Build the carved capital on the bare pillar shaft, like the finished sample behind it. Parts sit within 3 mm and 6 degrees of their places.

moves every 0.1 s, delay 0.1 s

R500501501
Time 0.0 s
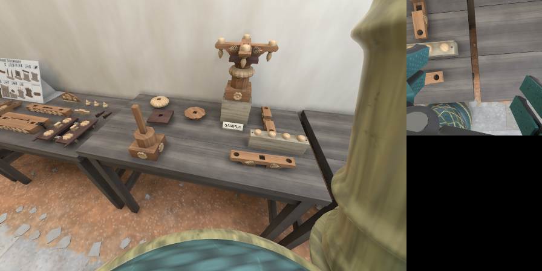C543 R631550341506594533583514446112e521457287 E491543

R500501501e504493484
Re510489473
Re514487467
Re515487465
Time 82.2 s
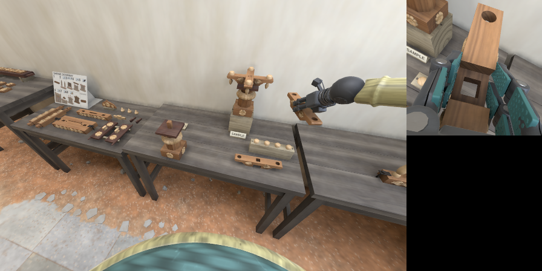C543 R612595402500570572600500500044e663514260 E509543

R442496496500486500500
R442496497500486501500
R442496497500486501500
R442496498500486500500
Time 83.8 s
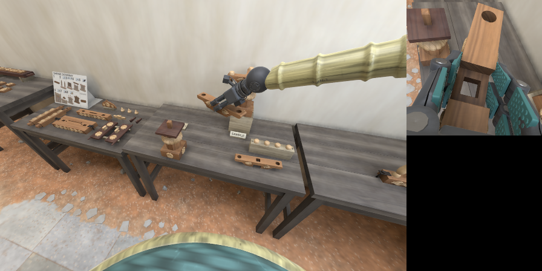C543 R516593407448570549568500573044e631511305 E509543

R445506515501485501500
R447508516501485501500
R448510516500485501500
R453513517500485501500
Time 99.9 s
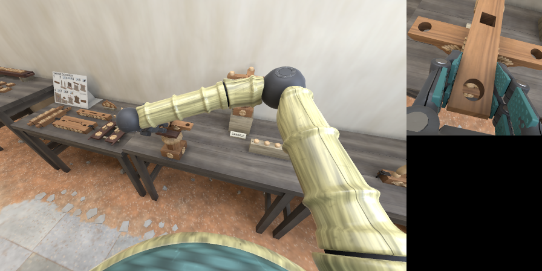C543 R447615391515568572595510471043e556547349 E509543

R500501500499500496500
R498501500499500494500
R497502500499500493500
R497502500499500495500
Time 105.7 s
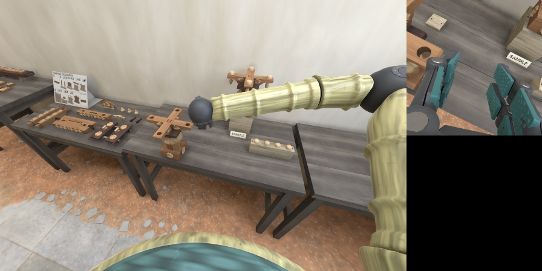C543 R507610393504572570600500494050e622543328 E509543

R551514510499495500500
R550514511499495500500
R550515511499495500500e542515468
R550516511499495500500e538515468
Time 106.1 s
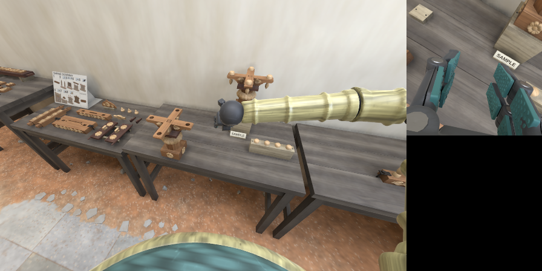C543 R526616397499572569600500501050e637546318 E509543

R549517511500495500500e535515468
R549519511500495499500e531515469
R548521511499495499500
R547522512499495500500
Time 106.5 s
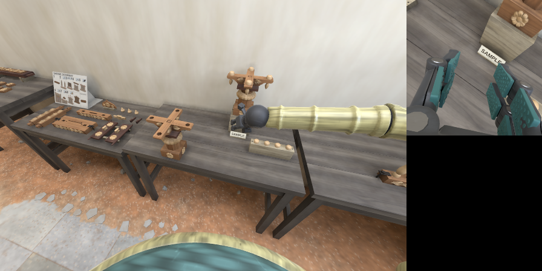C543 R548624402494573568600500509050e653553304 E509543

R546523513500494500500
R544525512500494500500
R540526512499495500500
R536528512499496500500
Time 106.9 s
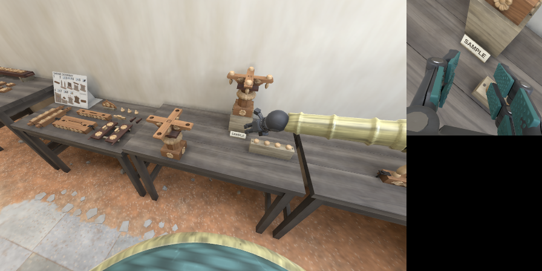C543 R569634407488573567598500518050e662559292 E509543

R528527512500497500500
R519525510500498500500e502513499
R511521509e501512501
R505518507
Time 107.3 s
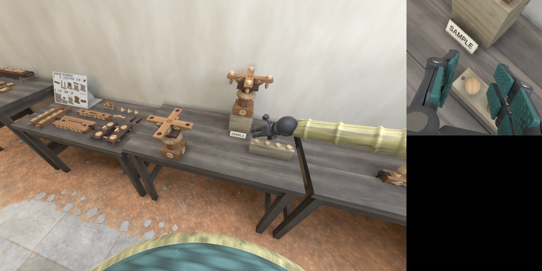C543 R582646412484574565597500523050e665563289 E509543

R501509504500500499500
hold
hold
hold
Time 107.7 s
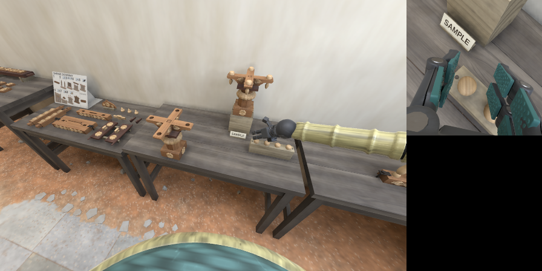C543 R583651414485574565597500523050e665566290 E509543

R499509502
R498516503
R498516504
R498510504
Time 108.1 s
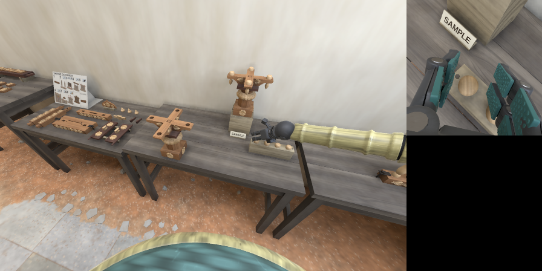C543 R583655414485574565597500523050e664567292 E509543

R498508502
R499506502
hold
hold
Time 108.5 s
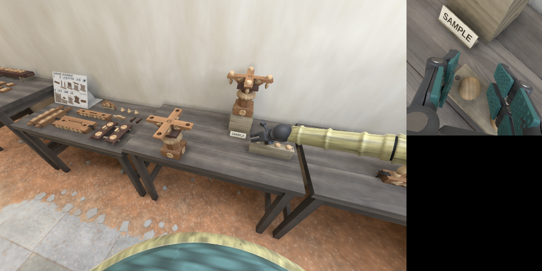C543 R582659416485574565597500523050e663569294 E509543

R500500500500500500460
R499500500500500500460
R499500500500500500460
R500499500500500500468
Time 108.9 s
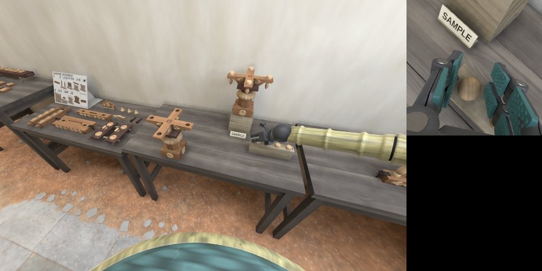C543 R582659416485574565597500523031e663569294 E509543

hold
hold
R499500500
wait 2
R499488499
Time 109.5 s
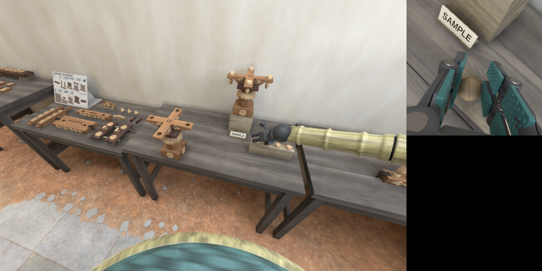C543 R582659416485574565597500523030e663569294 E509543

R499474499
R499462500
R495456500500499500500e501480495
R482457501500497500500
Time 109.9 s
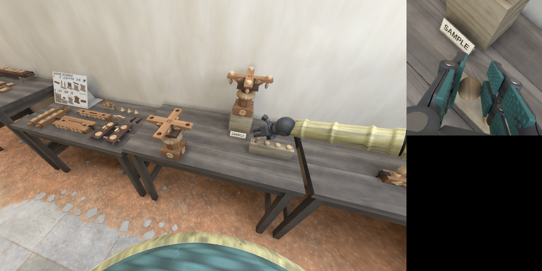C543 R582647416484574565597500523030e663564292 E509543

R468463503500495500500
R457468505500493500500
R453472505500493500500
R452474504500494500500
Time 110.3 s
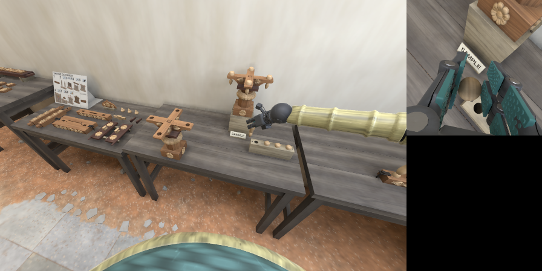C543 R565630418478574564595500532030e658553298 E509543

R453475504500494500500e479486522
R452476504500494500500e478490523
R451477505500494500500
R451478505500494500500
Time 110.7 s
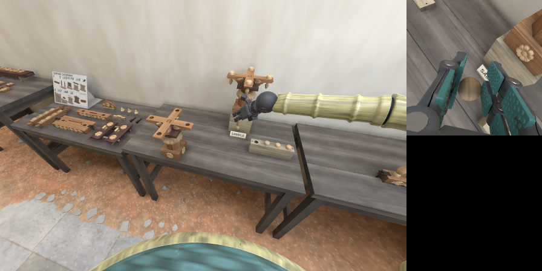C543 R547620420474574562592500539030e650549305 E509543

R451478505500494501500
R450478504500494501500
R451480504500494500500
R451480505501494500500e470490521
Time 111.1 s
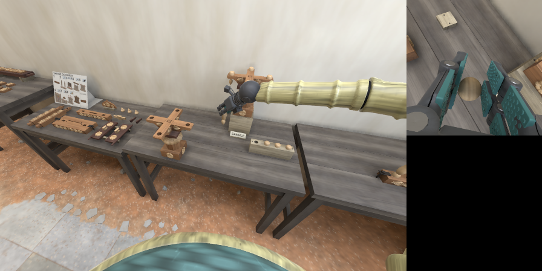C543 R525611422468574559588500548030e638542316 E509543

R450480505501494500500e469492521
R450481504500494500500e468492520
R450480504500494500500e466492520
R450482505500494500500
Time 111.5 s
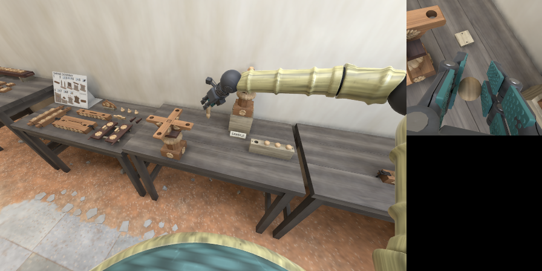C543 R500601425463575555583500556030e621537327 E509543

R450483505500494501500
R452486504501494501500
R456488504501494500500
R462491503500494500500
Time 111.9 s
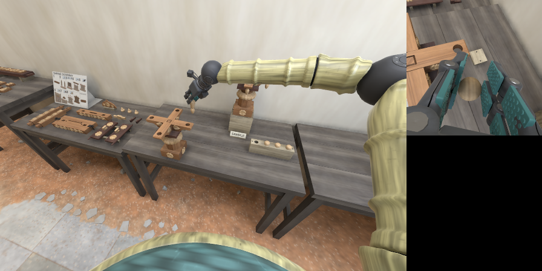C543 R482596427458574552578500563030e609535333 E509543

R468496503500495500500
R476502502501496501500
R483505501501497501500
R492504501500498500500
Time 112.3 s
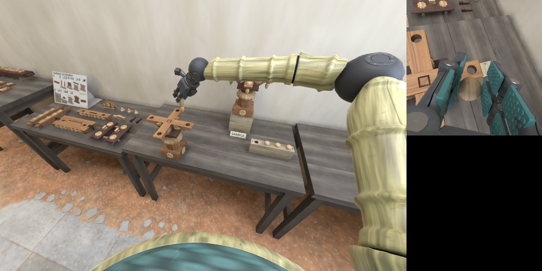C543 R469595428454574549573500568030e599536338 E509543

hold
hold
hold
R494501509
R488503518
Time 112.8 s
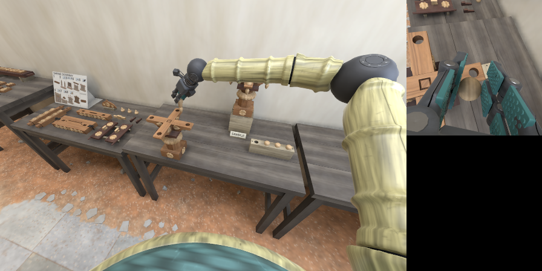C543 R468596428454574548572500569030e597537339 E509543

R484504523
R485503522
R490506516
R494512510
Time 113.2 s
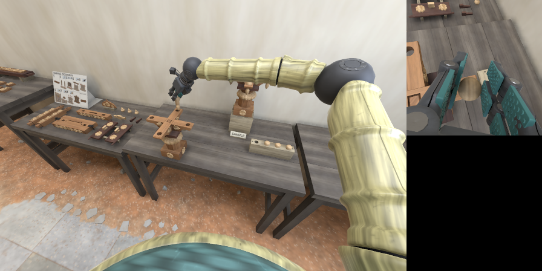C543 R462597437454575548572500569030e588540343 E509543

R498517505
R499520501
R500522499
R500523499
